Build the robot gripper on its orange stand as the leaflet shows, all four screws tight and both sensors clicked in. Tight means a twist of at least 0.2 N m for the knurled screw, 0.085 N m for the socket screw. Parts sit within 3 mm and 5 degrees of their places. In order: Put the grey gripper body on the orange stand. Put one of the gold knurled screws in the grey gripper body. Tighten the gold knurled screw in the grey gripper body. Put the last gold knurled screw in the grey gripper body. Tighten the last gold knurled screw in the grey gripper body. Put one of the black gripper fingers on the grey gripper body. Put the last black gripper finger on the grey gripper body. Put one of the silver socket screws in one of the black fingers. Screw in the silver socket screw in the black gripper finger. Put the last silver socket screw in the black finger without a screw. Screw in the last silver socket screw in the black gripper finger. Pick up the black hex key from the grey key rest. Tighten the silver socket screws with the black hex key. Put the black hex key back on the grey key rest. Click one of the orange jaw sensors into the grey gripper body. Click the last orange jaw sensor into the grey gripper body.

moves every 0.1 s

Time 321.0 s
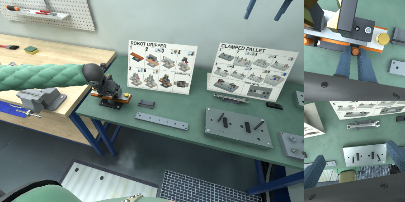C550 R617560414500600500599500485110e670536302 L447643384511591539596500473014e328565313 E508549

hold
hold
hold
hold
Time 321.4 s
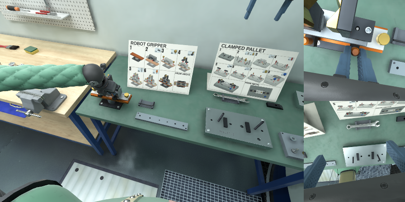C550 R617560413500600500599500485110e670536302 L447643384511591539596500473014e328565313 E508549

hold
hold
L502499499
hold
hold
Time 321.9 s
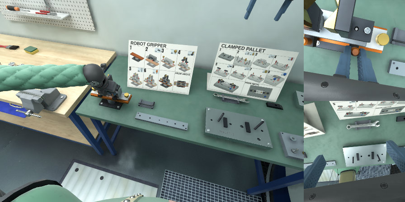C550 R617560414500600500599500485110e670536302 L448643384511591539596500473014e328565313 E508549

L501498499
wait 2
L500500499
L500502498
L500503498
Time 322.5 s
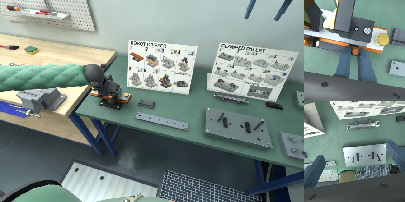C550 R617560414500600500599500485110e670536302 L448643384511591539596500473014e328565313 E508549

L501504499
L501504499
L500504499
L500504499
